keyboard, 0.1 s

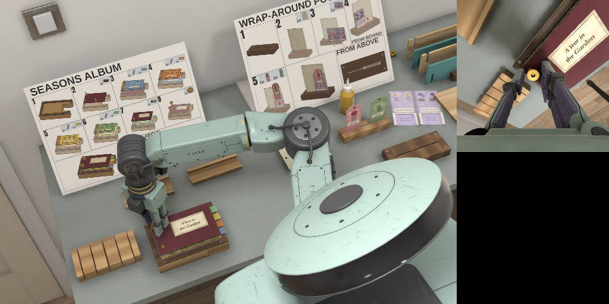R -291 1258 871, 0 100 0, 87 0 -49, 28. Base. Camera 1337, -7 76 65, 100 9 0

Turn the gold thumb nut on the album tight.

> q13
